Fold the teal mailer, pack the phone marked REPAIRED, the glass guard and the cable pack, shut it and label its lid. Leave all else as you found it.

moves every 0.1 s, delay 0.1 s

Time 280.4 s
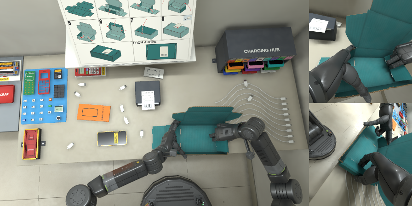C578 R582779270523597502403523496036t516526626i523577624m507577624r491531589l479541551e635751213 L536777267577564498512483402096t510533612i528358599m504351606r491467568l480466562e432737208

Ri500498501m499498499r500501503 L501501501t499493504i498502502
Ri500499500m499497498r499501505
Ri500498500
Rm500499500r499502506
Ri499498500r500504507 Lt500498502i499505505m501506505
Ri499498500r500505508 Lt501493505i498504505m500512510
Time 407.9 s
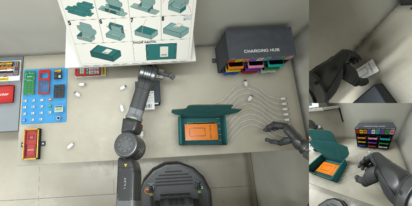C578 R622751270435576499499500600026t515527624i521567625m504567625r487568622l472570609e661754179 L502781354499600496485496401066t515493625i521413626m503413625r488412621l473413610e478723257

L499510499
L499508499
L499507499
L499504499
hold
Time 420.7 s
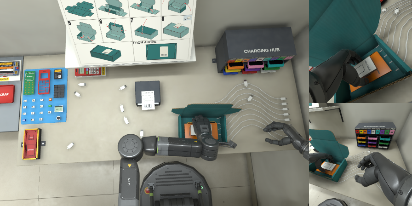C578 R622751270435576499499500600026t515527624i521567625m504567625r487568622l472570609e661754179 L558781279500600496500496400063t516493624i521415626m504415625r488414621l473406607e478730255

L499494500l500502501
L499488499m501499500l499501501
L499479499l500503501
L499473498m500501500
L499468494
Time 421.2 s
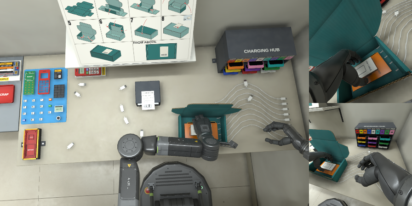C578 R622751270435576499499500600026t515527624i521567625m504567625r487568622l472570609e661754179 L558777279500600496500496400063t515492624i521415626m504413625r488414621l472410609e478729255

L499468490
L499478492m500501500
L499490496
hold
hold
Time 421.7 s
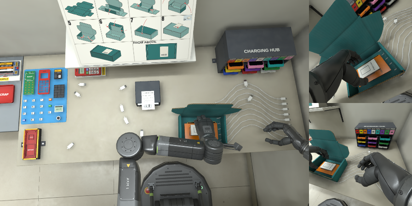C578 R622751270435576499499500600026t515527624i521567625m504567625r487568622l472570609e661754179 L558766276500600496500496400062t515492624i521415626m504414625r488414621l473412609e479724256

Le503496501
R499500499 L499500500
Re498497497 Le502493499
Re496494496 L499501500e502491497
R499499500e495490494 Le501489495
Re494489493 L499501499e501490494
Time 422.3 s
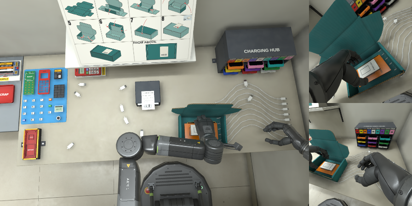C578 R622751270435576499499500600026t515527624i521567625m504567625r487568622l472570609e661753178 L559766277500600496500496400062t515492624i521415626m504414625r488414621l473412609e479722256

Re493487493 Le502488493
Re492487493 Le502488493
Re493487493 Le502488494
Re494488494 Le502489495
R499499500e495489495 L499499499e502490496
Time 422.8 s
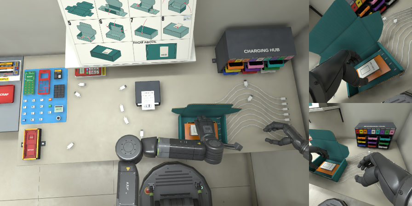C578 R622751270435576499499500600026t515527624i521567625m504567625r487568622l472570609e658747175 L559766276500600496500496400062t515492624i521415626m504414625r488414621l473412609e478716253

R499498500e496491496 Le502492496
R499498499e497494498 L499498500
hold
hold
hold
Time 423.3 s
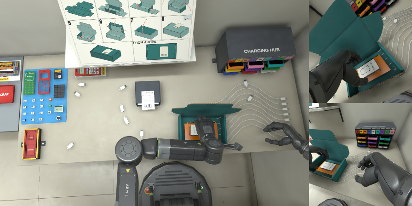C578 R622751270435576499499500600026t515527624i521567625m504567625r487568622l472570609e656744174 L559766276500600496500496400062t515492624i521415626m504414625r488414621l473412609e478713251

hold
R499498500
R499499502 L499499501 B498501500
R500499505 L500499504 B496502500
R501498507 L501499507 B493503500
R502498509 L503498509 B491503500
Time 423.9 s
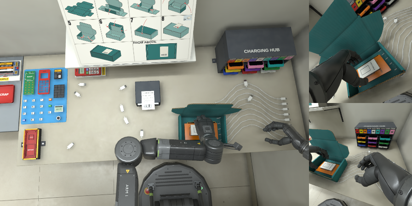C578 R622751271435576499499500600026t515527624i521567625m504567625r487568622l472570609e656744174 L558766277500600496500496400062t515492624i521415626m504414625r488414621l473412609e478713251

R503498511 L504498511 B488504500
R504498512 L505498513 B487505500
R505498514 L504499514 B486505500
R504498515 L504499515 B485505500
R504499515 L504499515 B485505500
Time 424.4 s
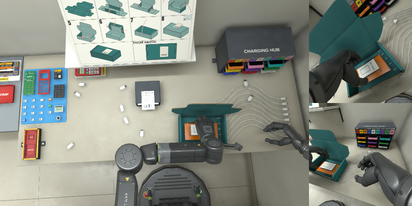C578 R622751270435576499499500600026t515527624i521567625m504567625r487568622l472570609e655742173 L559766276500600496500496400062t515492624i521415626m504414625r488414621l473412609e479712245

R504499513 L504499514 B487505500
R504498512 L503498511 B489505500
R503499511 L502499511 B490504500
R501499509 L502499509 B492503500
R500499504 L501499505 B495502500
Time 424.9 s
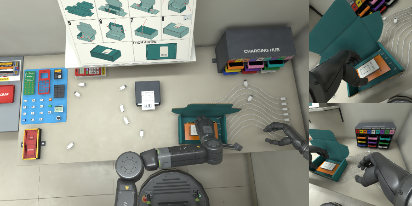C578 R622751270435576499499500600026t515527624i521567625m504567625r487568622l472570609e654740172 L558766276500600496500496400062t515492624i521415626m504414625r488414621l473412609e480712237

R500499502
hold
hold
R491492516500500501500 L484486497t500494500i500505500m500506500r500506500l500504500
R483485532500501502500 L469473494500500499500t500488500i500511500m500511500r500511500l500509500
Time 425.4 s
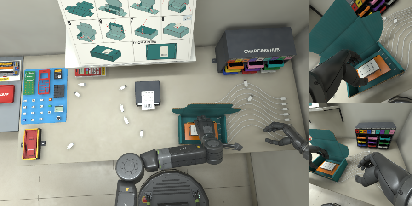C578 R622751270435576499499500600026t515527624i521567625m504567625r487568622l472570609e653740172 L558766276500600496500496400062t515492624i521415626m504414625r488414621l473412610e480712237

R475484547500502504500 L454462494500500492500t500488500i500511500m500512500r500512500l500510499
R470490551500502505500 L448460495500500484500t500489500i500512500m500512500r500512500l500509499e429492492
R469496549500502505500 L444459498501500474500t500491500i500506500m500505500r500505500l500510500e415498480
R471498542500501504500 L443460502501500467500t500498500i500506500m500505500r500505500l500505500
R481499526 L442463513501499463500t500497500m500503500r500503500l500505500
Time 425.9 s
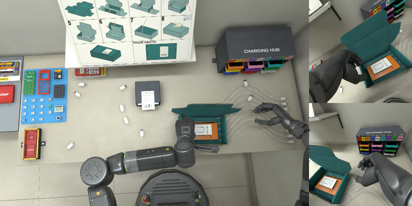C578 R610746292430572500501501600026t515527624i521567625m504567625r487568622l472570609e648740193 L537748275524597497499498400031t515476624i521430626m504429625r488429621l473427609e453708234

L443469525501500464500i500503499m500502499
R499499500501501500500 L450485536501500468500t501490498i500506499m500503499
L458503541501500474500t500499500i500501500m500501500
L469520543501499484500t501494499i500503500m500502500
R498500500 L479527541t500503501i500497501m500499501e505508501
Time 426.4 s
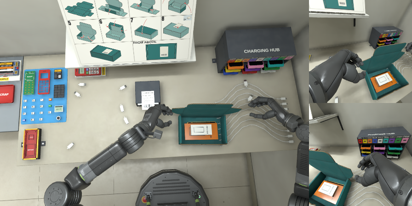C578 R606746297429571501502500600026t515527624i521567625m504567625r487568622l472570609e644740199 L515740289569573499498500400022t515471624i521435625m504433625r488432621l473430609e423715214

R491501500 L497522526i500498500
R482502499 L513512510m500499500
R476503498 L523504499
R474502498 L525503497t500501500
R473503499 L526503497
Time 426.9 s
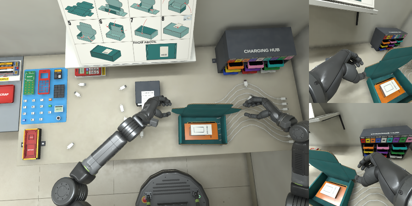C578 R600748297429571501502500600026t515527624i521567625m504567625r487568622l472570609e642742199 L517748298571571500499500400025t515473624i521433625m504433625r488432621l473430609e427719216

R475503500 L524504498
R483502500 L516502499
hold
hold
hold
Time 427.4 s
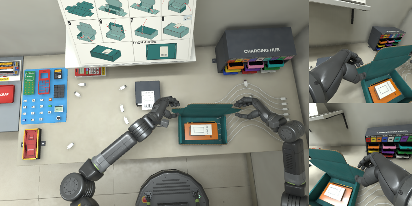C578 R592749297429571501501500600026t515527624i521567625m504567625r487568622l472570609e639744200 L526749298571571500499500400026t515473624i521433625m504433625r488432621l473430609e433721220

hold
hold
L499499499
L499499498
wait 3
Rt500502500i500498500m500497500r500497500l500497500 Lt500497500i500502500m500502500r500502500l500502500
Rt500504500i500495500m500495500r500494500l500495500 Lt500495500i500504500m500504500r500505500l500505500
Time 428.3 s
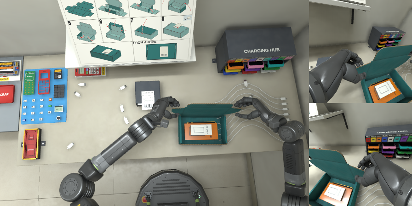C578 R592749297429571501502500600026t515527624i521567625m504567625r487567622l472570609e639744200 L525749297571571500499500400026t515473624i521433625m504433625r488432621l473430609e433721220

Rl500495500 Li500504500m500504500
Rt500504500i500495500m500495500r500494500l500494500 Lt500496500i500504500m500505500r500505500l500505500
R499498499t500503500i500495500m500495500r500494500l500494500 Lt500496500i500505500m500505500r500505500l500505500
Rt500503500i500495500m500495500r500494500l500494500 L498498499t500496500m500505500r500505500l500505500
Rt500503500i500495500m500495500r500494500l500494500 Lt500496500i500505500m500505500r500505500l500505500
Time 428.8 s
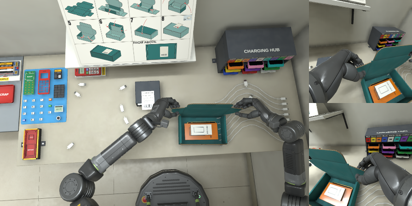C578 R592749297429571501502500600013t515532624i521560625m504560625r487558622l472561609e639744200 L525749297571571500499500400013t515467624i521439625m504439625r488440621l473438609e433721220

R499499499500501500500t500504500i500495500m500495500r500494500l500494500 L499499498500498500500t500496500i500505500m500505500r500505500l500505500
R498499495500510500500t500504500i500495500m500495500l501495500 L500500494499490500500t500496500i500505500m500505500r500505500l500505500
R498499491500520499500t500504500i500495500m500495500 L501500490499480500500t499495500i500505500m500505500r500505500l500505500
R497499487500528499500t500504500i500495500m500496500e497517476 L502499486500472500500t499495500i500505500m500505500r500504500l500504500
R495498486500531500500t500504499i500497499m500499499r500498499l500496500e488521479 L503498485501468500500t500495498i500502499m500501499r500501500l500504500
